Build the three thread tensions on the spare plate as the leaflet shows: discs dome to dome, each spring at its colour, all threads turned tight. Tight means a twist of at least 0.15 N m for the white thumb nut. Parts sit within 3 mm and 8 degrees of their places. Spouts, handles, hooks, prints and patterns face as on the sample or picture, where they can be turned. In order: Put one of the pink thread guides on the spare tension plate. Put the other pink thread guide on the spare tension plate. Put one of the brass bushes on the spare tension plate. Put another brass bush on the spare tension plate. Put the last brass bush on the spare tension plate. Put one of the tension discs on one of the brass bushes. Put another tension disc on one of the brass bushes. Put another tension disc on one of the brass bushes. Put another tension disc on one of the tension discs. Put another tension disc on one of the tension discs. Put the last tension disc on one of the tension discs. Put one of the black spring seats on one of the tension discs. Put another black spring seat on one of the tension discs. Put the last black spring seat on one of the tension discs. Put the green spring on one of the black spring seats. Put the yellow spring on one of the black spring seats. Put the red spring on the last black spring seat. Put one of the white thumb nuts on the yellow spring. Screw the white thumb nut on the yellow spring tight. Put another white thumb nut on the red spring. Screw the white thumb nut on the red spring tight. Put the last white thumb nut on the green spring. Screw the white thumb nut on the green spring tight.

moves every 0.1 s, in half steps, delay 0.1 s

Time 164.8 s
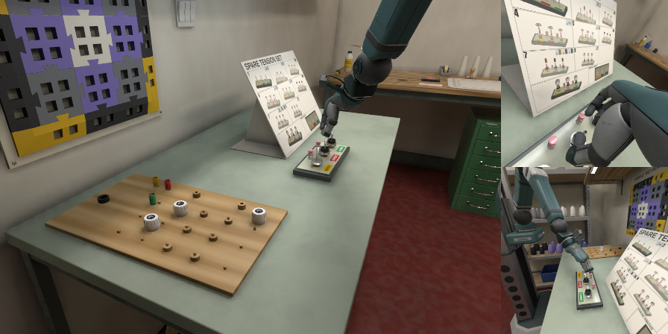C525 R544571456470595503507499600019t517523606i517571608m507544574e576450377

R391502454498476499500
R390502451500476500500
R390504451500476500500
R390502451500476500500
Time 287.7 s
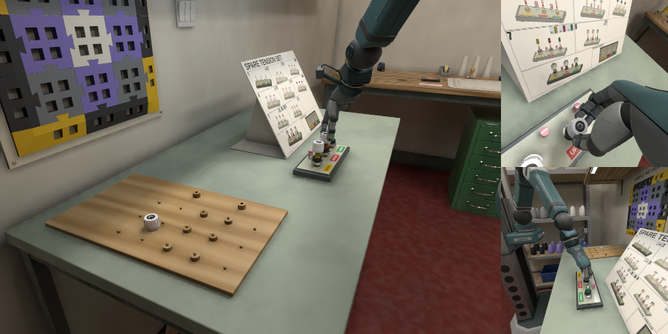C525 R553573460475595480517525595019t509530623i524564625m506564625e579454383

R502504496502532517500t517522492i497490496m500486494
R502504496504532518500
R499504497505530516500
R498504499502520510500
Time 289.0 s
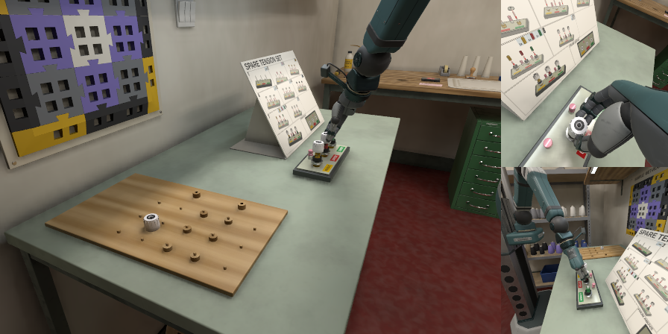C525 R553574459458591491537525589024t508528623i523567625m507568625e580453381

Rt506492501m500507500
Rt505495501i501502500m500503500
R502500501
Rt501500501i500499501m500499501
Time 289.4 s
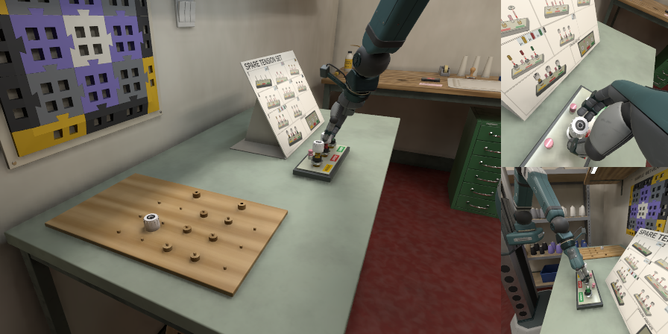C525 R553574460458590491537525589037t514521624i524572625m507574625e580453382

R500500500m500499500
hold
R498498499
R500488500
R500476500
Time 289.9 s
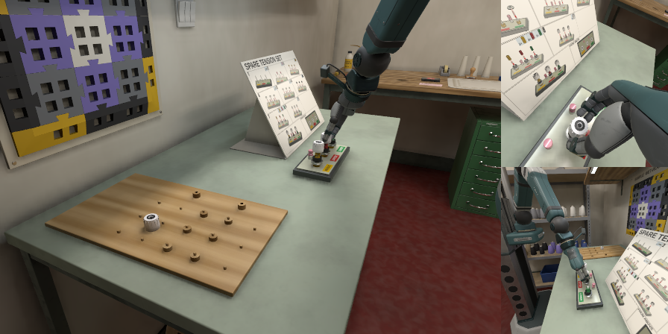C525 R553574460458590491537526589036t514521625i524572626m507573625e580452381

R497454496
R489440490500498500500t501499500i500501500m500501500
R467450473501488498500
R444472457502480496500
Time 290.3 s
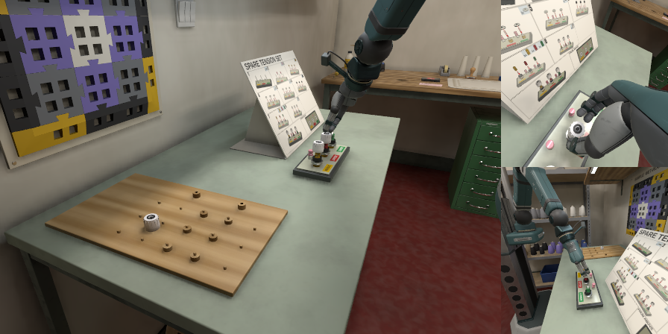C525 R551564458458590491536525590037t515521625i524573626m507573625e580446375

R429492445501474494500
R424498442501470494500
R425502440503468495500
R423502440504468493500
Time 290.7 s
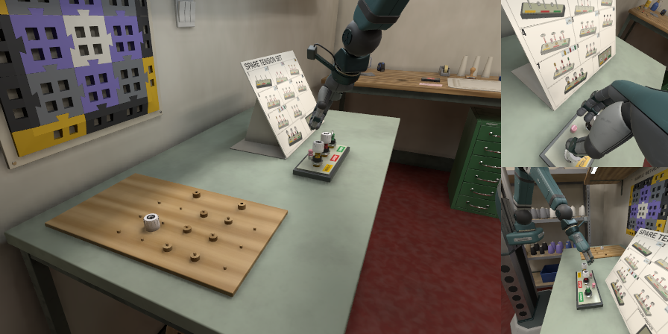C525 R538562447465592485518523596038t515520625i524573626m507573625e575443369

R422502441505466494500
R423502440505464494500
R422502439505464494500
R422502439505464494500
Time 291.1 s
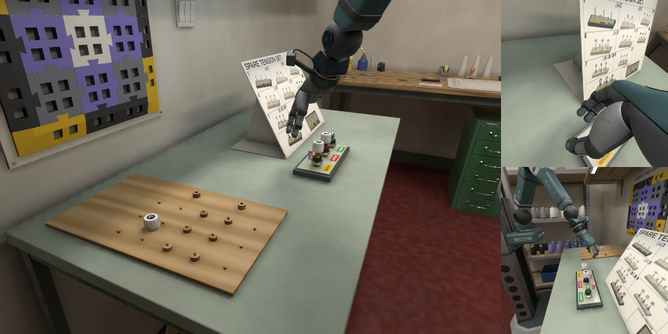C525 R523562434474595481495518598038t515520625i524573626m507573625e569442365

R422500439507462495500
R422500437508462493500
R422500437508462493500
R422502437509462496500
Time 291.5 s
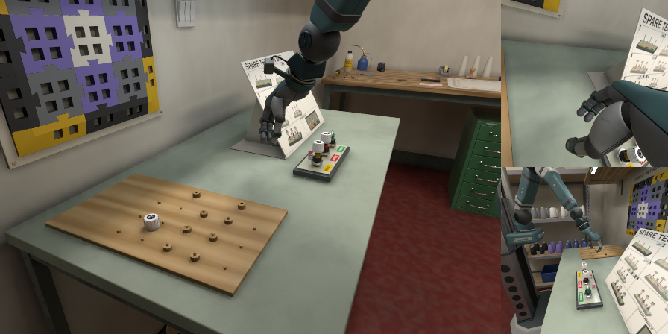C525 R508563422484597480469514594038t515520625i524573626m507573625e563442360

R422502437509462496500
R423502435509462496500
R423502435511462497500
R425502436511464497500
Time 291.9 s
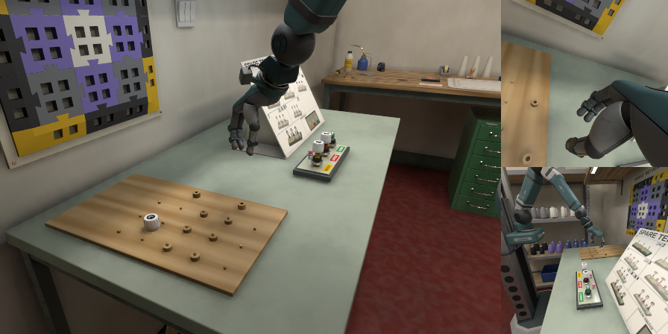C525 R493563409493599484444509583038t515520625i524573626m507573625e556443356

R425502436511464497500
R423502435510466498500
R424502433510468498500
R426502434510468498500
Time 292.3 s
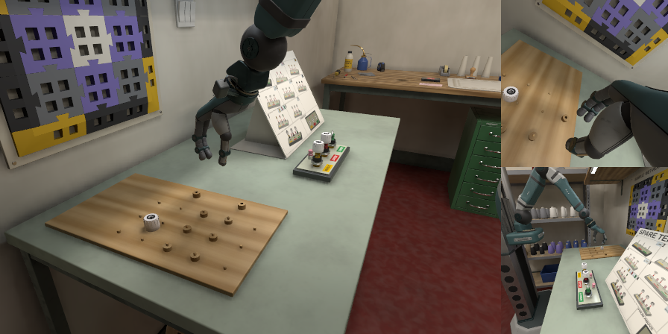C525 R477564397499600491425505566038t515520625i524573626m507573625e549445351

R428504435509470500500
R429510438509472500500
R434528441508474502500
R439544448506478501500
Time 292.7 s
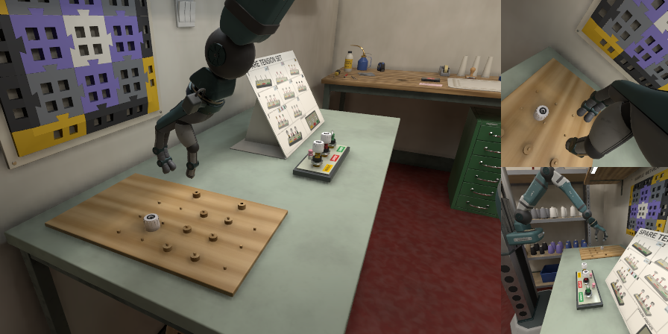C525 R463565384501600498412502548038t515520625i524573626m507573625e541449347

R457560462504486502500
R475566475502492501500
R489554487
R496534495
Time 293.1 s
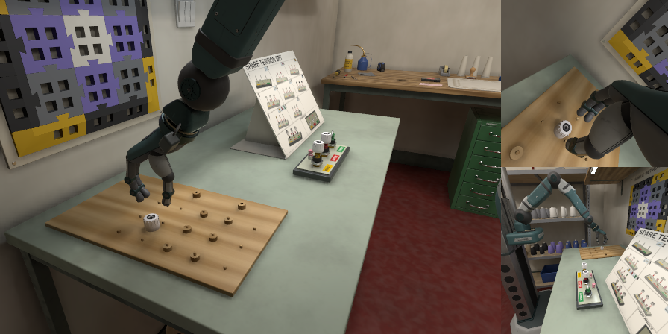C525 R455578378501600500408500540038t515520625i524573626m507573625e533458347

R501516498
hold
hold
hold
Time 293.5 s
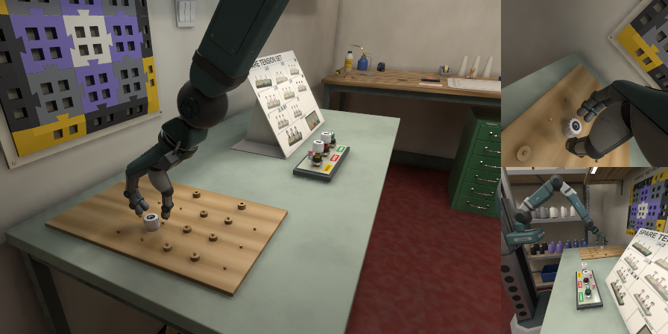C525 R455581377500600500408500540038t515520625i524573626m507573625e532459347

R495506502
R491516504
R491524504
R494528503
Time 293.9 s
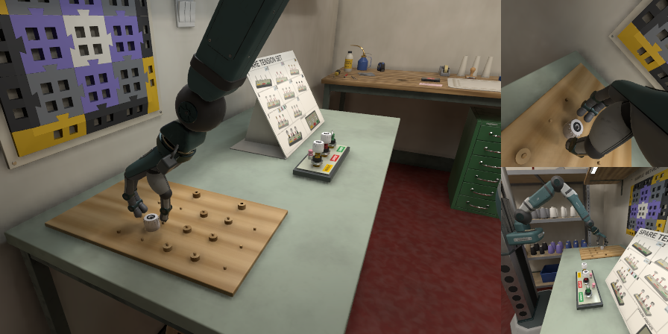C525 R453584378500600500408500540038t515520625i524573626m507573625e530462348

R496524503
R499520502
hold
hold
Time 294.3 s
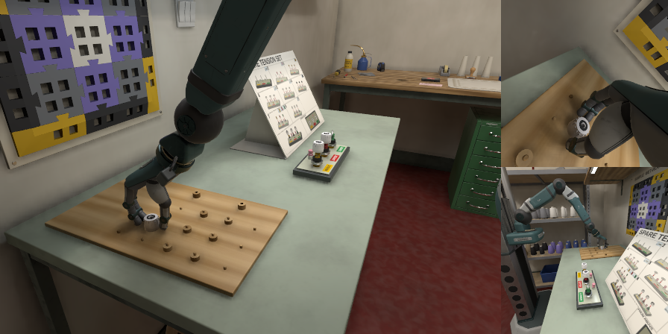C525 R453588378500600500408500540038t515520625i524573626m507573625e529465349

R500500500
Rt500506500i500494500m500495500
hold
Rt500506500i500494500m500495500
Rt500505500i500494500m500495500
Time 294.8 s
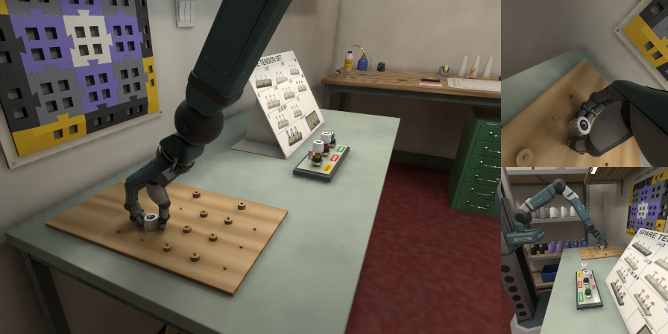C525 R453588378500600500408500540027t515526625i524567626m507569625e529465349

Rt500505500i500494500m500495500
Rt500500499i500499499m500495500
Rt500502499i500497499m500499500
Rt500508498i499495499m500499499
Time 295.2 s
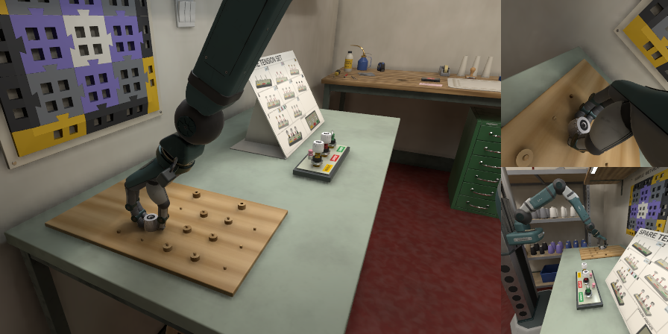C525 R453588378500600500408500540024t515526625i524565626m507565626e529465349

Rt501513497i499493498m500497498
Ri499493498
hold
hold
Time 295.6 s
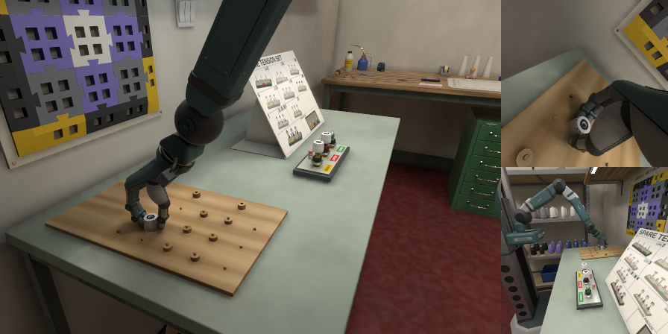C525 R453588378500600500408500540022t515528624i524564626m507565625e529465349

R500482500
R500460500
R502428501
R506406505500502500500
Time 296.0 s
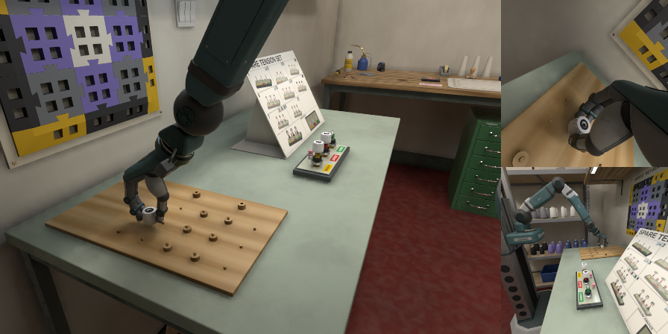C525 R453580378500600500408500540022t515528624i524564626m507565625e532459348

R526404523500506500500
R549420544500512500500t502512497i499493498m499496499
R569452563498516499500i499492498
R580482576499520497500t502514497
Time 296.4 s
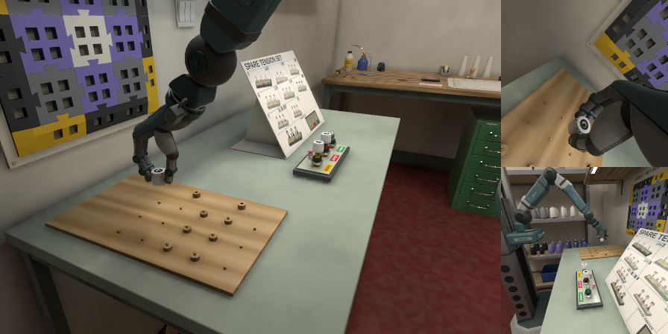C525 R462564386500600500412500547022t515528624i524564626m506564625e543448347

R586498581501522498500i498491498m500495498
R590500583500522500500
R590500583500524500500
R590500583500524500500
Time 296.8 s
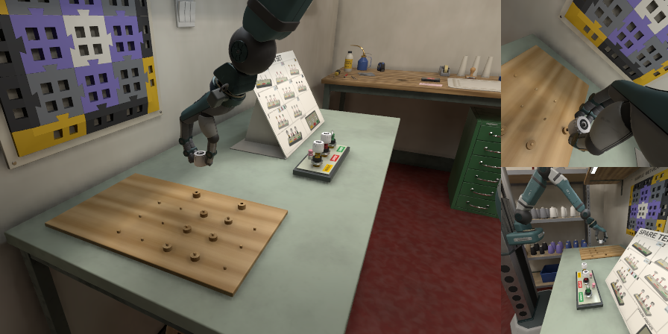C525 R480563403500600500421500561021t515528625i524565626m506564625e551445353

R590500583501524498500
R590500583501524498500
R591500584501524498500
R591500584501524498500
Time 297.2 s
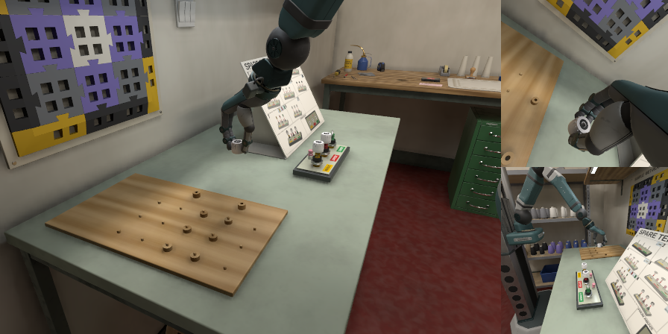C525 R498564419500600500432500574021t515528625i524565626m506564625e559443359

R591500584500524500500
R591500584500524500500
R590500583500524500500
R591500581501524498500
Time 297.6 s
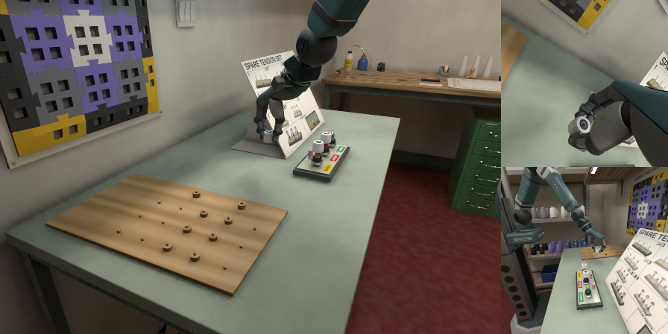C525 R516563436500600500446500584021t515528625i524565626m506564625e566444366

R592500582501522498500
R592500582501522498500
R591498584502522501500
R591500581502522501500
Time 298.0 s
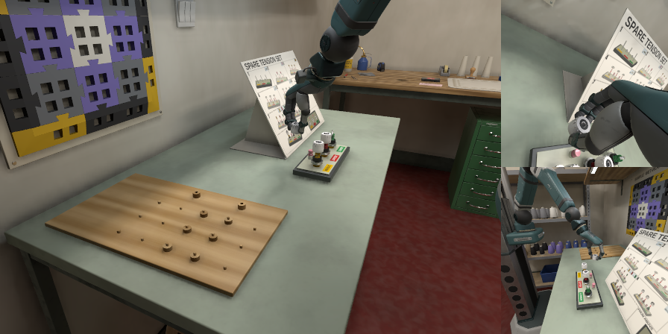C525 R534563453500600500461500592021t515528625i524565626m506564625e573447373

R592500580500522500500
R592500580500520500500
R590504579501518498500
R582510572501516498500
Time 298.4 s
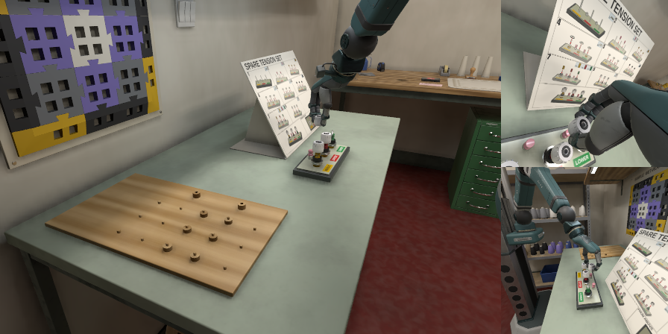C525 R552564470500600499475501597021t515528625i524565626m506564625e579452380

R557520550502512501500
R530528525
R510520507
R504508500
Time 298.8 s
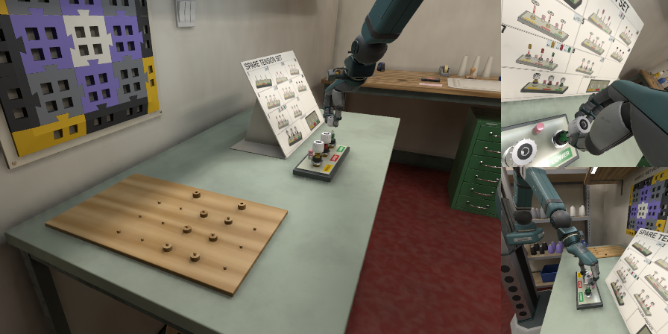C525 R560568477500600500481500598021t515528625i524565626m506564625e582456385

R503500499500500500500
hold
hold
R500506500
R503510499
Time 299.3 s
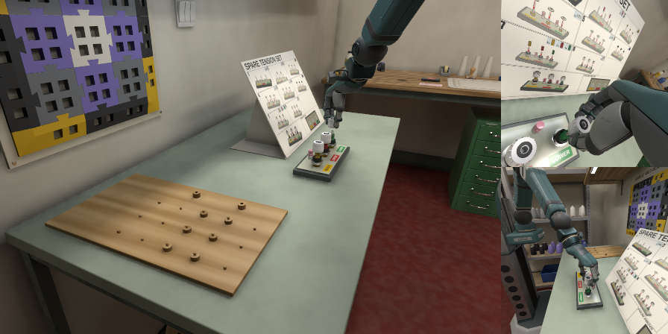C525 R560569476500600500481500598021t515528625i524565626m506564625e582457385

R503516499
R501516498
R500516500
R500514500500502500500
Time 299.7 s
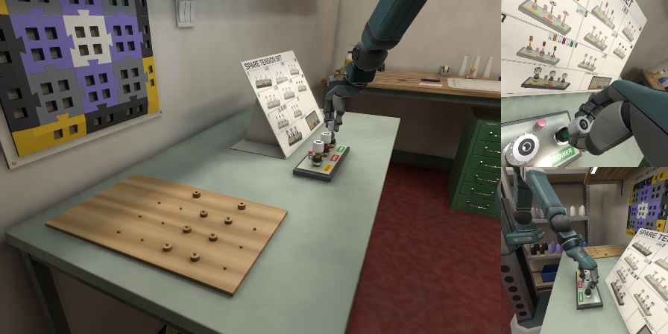C525 R561572476500600500481500598021t515528625i524565626m506564625e582458387

R502510501499510506500
R503504499498518512500
R503502499499522515500
R503502499499522515500
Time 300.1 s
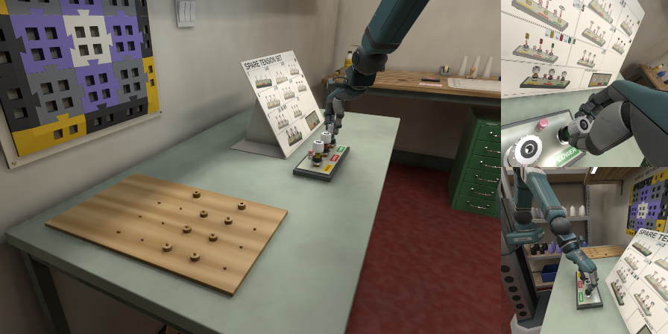C525 R561573476494600499489500599021t514528625i524564626m506564625e582459387

R503502499499522515500
R503502499499520515500t503511497i499493498m500497499
R503502499502514510500t501504499i500498499m500499499
Rt500499500i500501500m500501500
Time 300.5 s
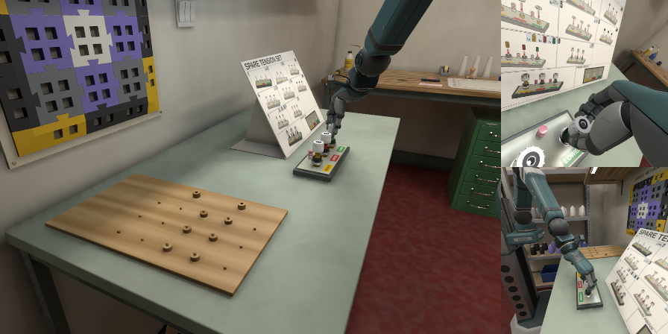C525 R561573476484599500504500600022t514528625i524564626m506564625e583458387

Rt500497500i500503500m500503500
Rt500495500i499505500m500505500
Rt501493500i499509500m500508501
Rt501496500i500506500m500505501
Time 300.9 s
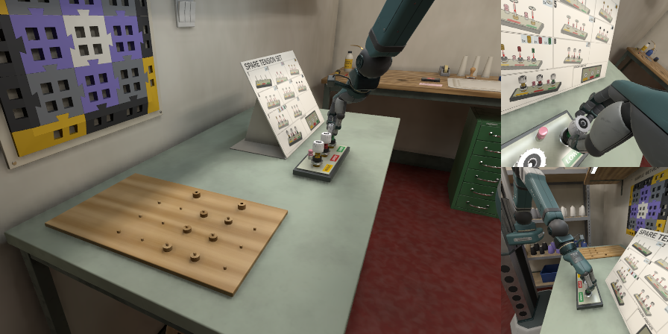C525 R561573476483599501505500600030t514523625i524569626m506569624e583459387

Ri500502500
R499500502498498499500i500499499
R496500503490492493500t500501500
R495500504481484485500
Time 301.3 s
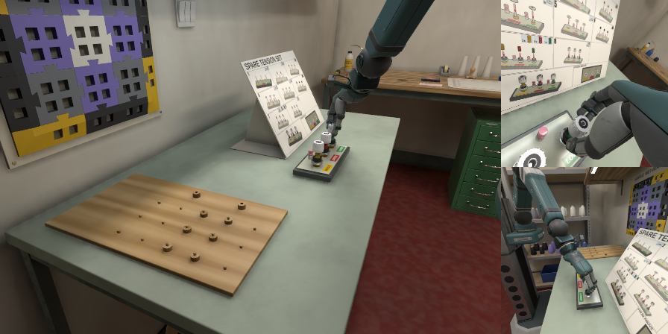C525 R561573476484599500504501600037t515520625i523572625m506573625e583459387

R495498504478478482500
R495500504476476481500
R495500504477474483500
R495500504479476484500
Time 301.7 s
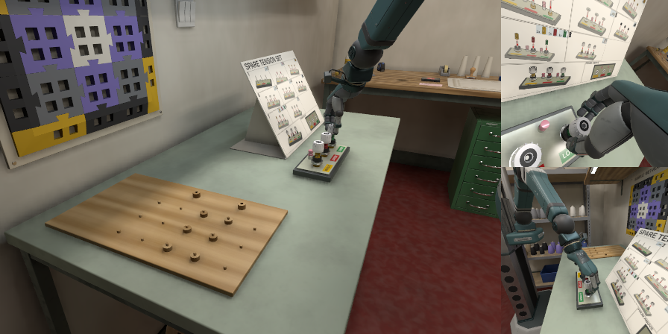C525 R560573477498598482489517598036t515521625i523572625m506573625e581463390

R498500504487484491500
hold
hold
hold
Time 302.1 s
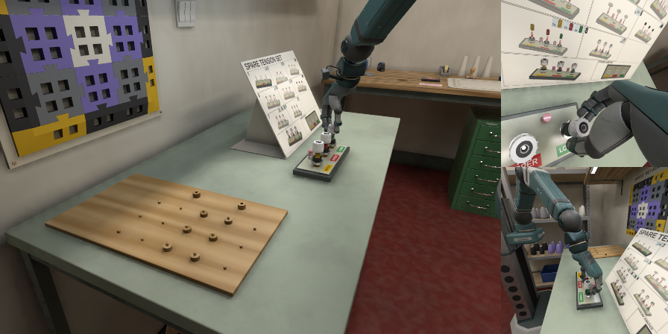C525 R561573477506597475481526595036t515521625i523572625m506573625e581466392

R491504509
R482506518500498500500
R477506522
R477502522500498500500
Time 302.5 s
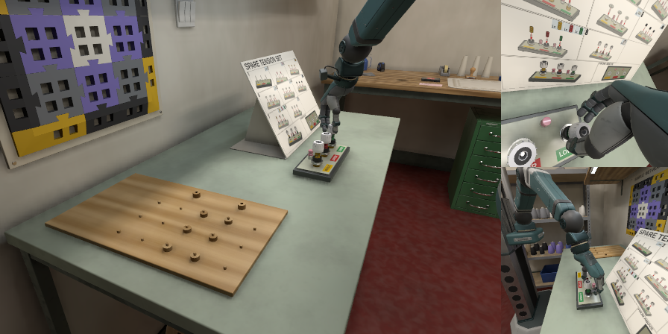C525 R558574479506596474480526594040t514517625i523572625m506573625e580469393

R484502526t501507499
R491502529t500509499
R503502529t498511498
R514502525500502500500t496511498
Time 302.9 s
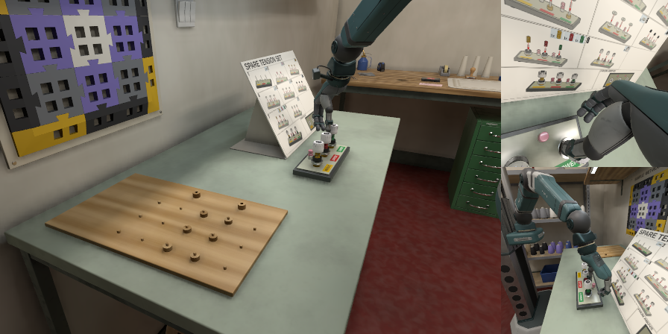C525 R555574484506596474480526594040t520517625i523572625m506573625e578474396

R525502517500504500500t494508499
R529502509502504501500t492504499
R527500496502504501500t493500500
R522500484t495497501
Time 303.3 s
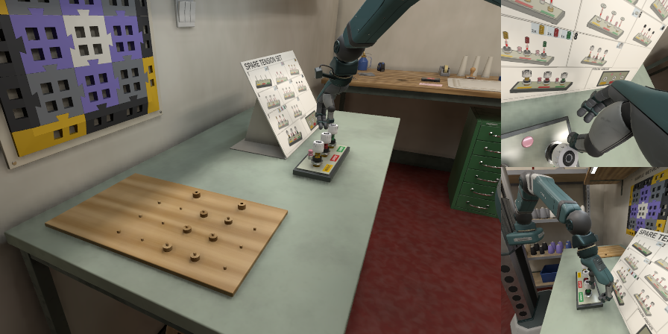C525 R560575487505597474482526595029t515528623i523572625m506573625e581475396

R516500479t498495501
R507500474t500493501
R496500473500498500500t502492501
R485500476t503491502
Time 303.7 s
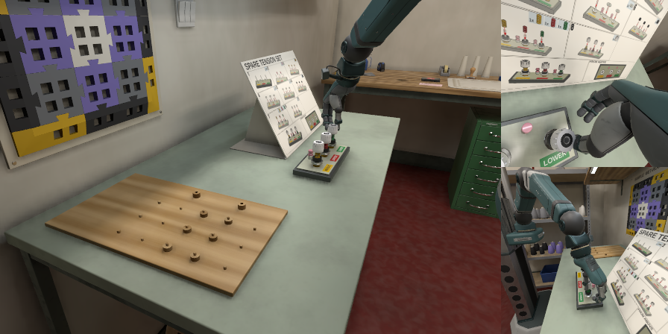C525 R563574483505597475483526595030t509528623i523572625m506573625e582470394

R475500483500496500500t507491502
R468500492500496500500t511494502
R470500505500496500500t512500501
R476500517t510505500
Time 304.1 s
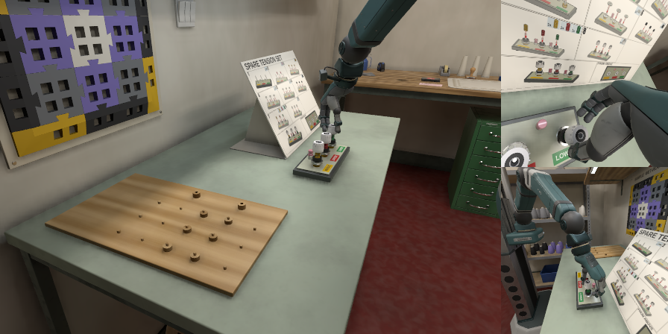C525 R558575480505597475480526595045t512513625i523572625m506573625e579470394

R485500524t506508499
R495500527t502510499
R508500524t499508499
R517500520500502500500t497506499
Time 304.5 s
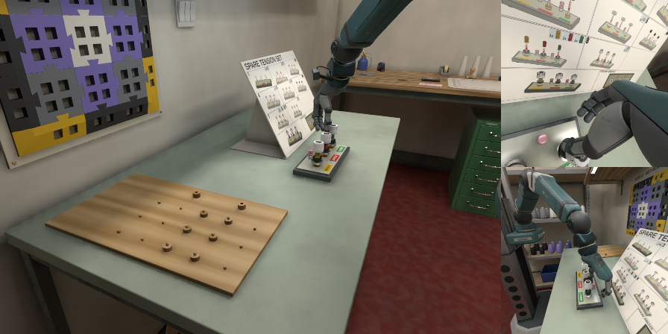C525 R555575484506597475480526594037t521520625i523572625m506573625e579474396

R525500513500504500500t495504499
R528502503500504500500t492502500
R524502492500504500500t492498500
R521502482t492495501
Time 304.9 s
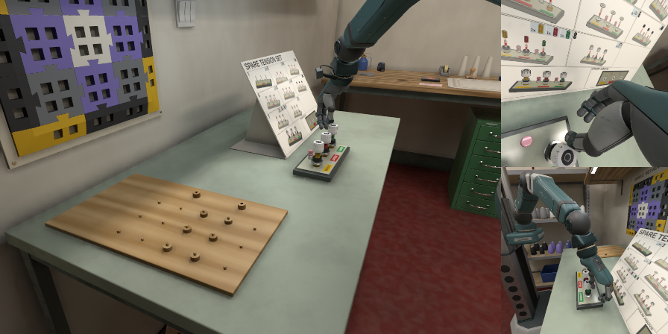C525 R560575487505597474482526595029t519529623i523572625m506573625e581475396

R514502473t494492501
R502502470t497490502
R490500472500498500500t500490502
R481500476500496500500t503490502
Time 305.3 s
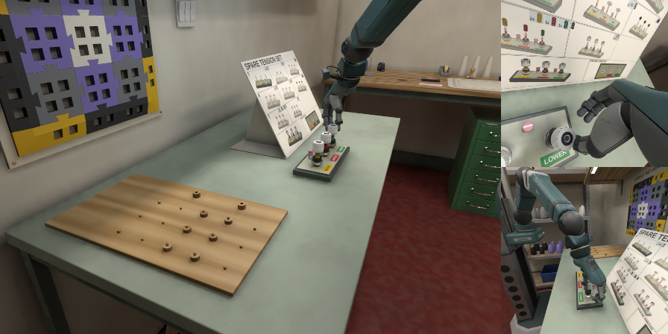C525 R563575483505597474483526595032t508525623i523572625m506573625e582470394

R473500486500496500500t507492501
R469500495500496500500t510497501
R471500508500496500500t510502500
R479500518t509507500
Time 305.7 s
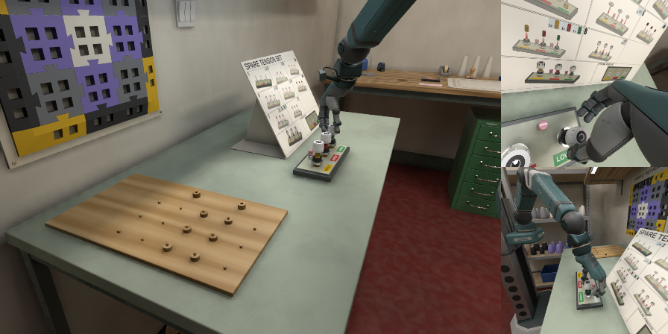C525 R558575480506596474480526594046t512512625i523572625m506573625e579470394

R490500524t506509499
R499500527t502511499
R509500525500502500500t499511499
R518500521500504500500t496509499
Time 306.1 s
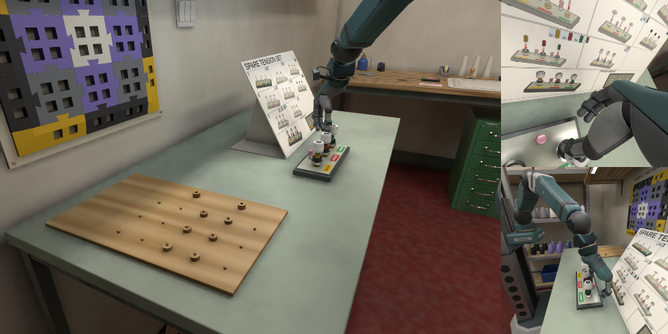C525 R556575485506596474479526594039t522518625i523572625m506573625e579475396

R526500511502504501500t494506499
R528500499502504501500t492502500
R523500487t493499500
R518502478500502500500t493496501
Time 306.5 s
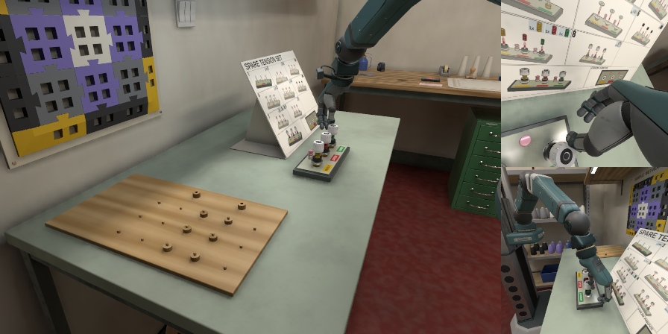C525 R561575487505597475483526595028t518529623i523572625m506573625e581474396

R509502473t495492501
R500502470t498490501
R486500475500496500500t501490501
R480502478t504489502
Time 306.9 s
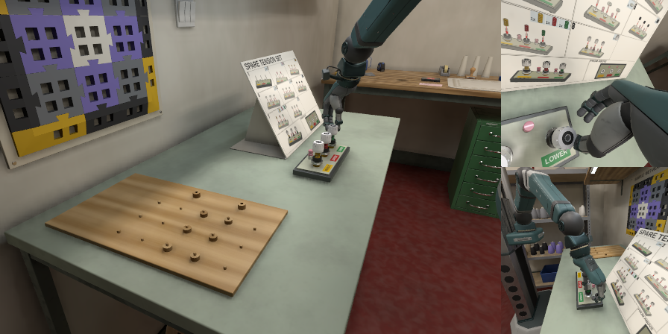C525 R563575482504597475483526595031t508527623i523572625m506573625e582470394

R482500486t509491502
R489498494500498500500t512497501
Rt511502501
R500500500t508505500
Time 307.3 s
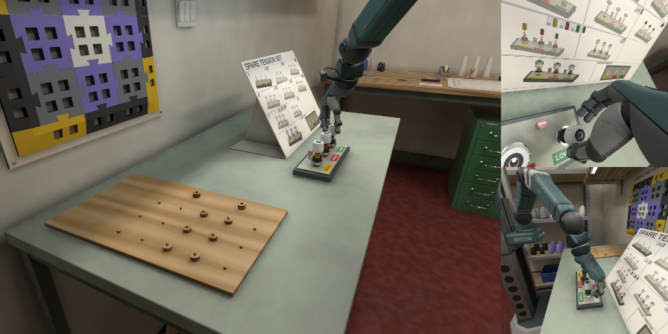C525 R560575480505597475481526595044t513513625i523572625m506573625e580469394

Rt506507500
Rt504508499
Rt503509499
Rt501510499
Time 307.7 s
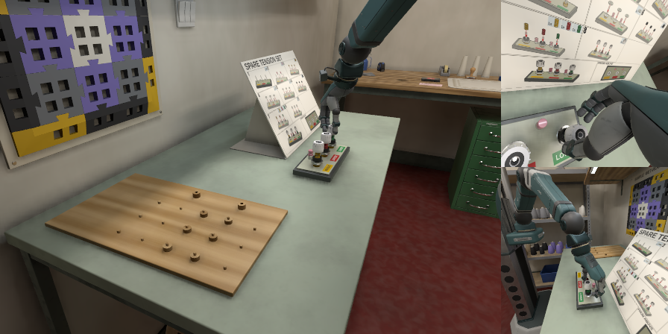C525 R560575480506597475481526595043t518515625i523572625m506573625e581469394

R492500503t500511499
R481500506500498500500t500512499
R477500510t500513499
R477500517500498500500t500514498
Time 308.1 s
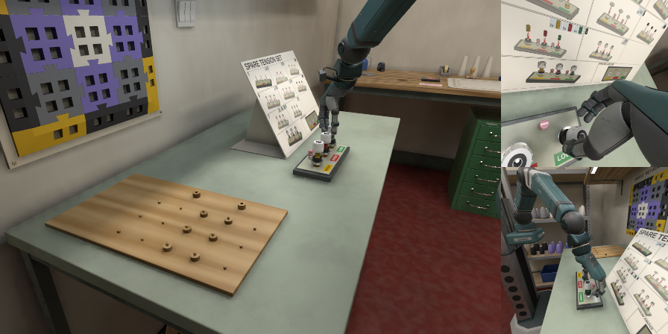C525 R558575480506596474480526594041t518516625i523572625m506573625e579470394

R487500525t498514498
R497502528t496512498
R508502524t495507499
R515500519502502501500t494501500
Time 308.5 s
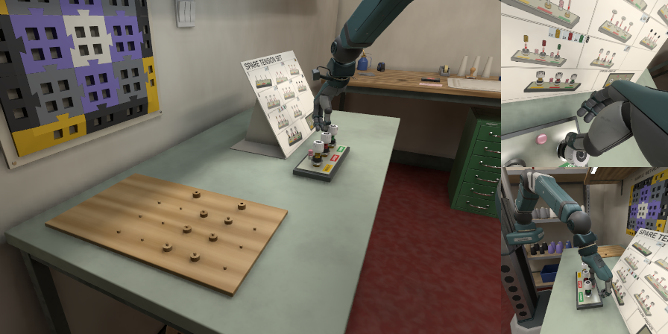C525 R556575485506596474479526594028t518529623i523572625m506573625e579475396

R520500513502504501500t497495501
R523500503500504500500t499492501
R523500494500504500500t501493501
R522500484500504500500t501492501
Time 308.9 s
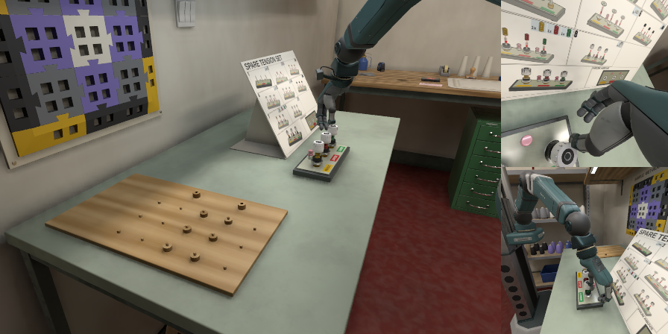C525 R560575487505597475482526595029t515528624i523572625m506573625e581475397

R515500476t500491501
R504502471t500488501
R492502471500498500500t502487501
R482502475500496500500t505487502
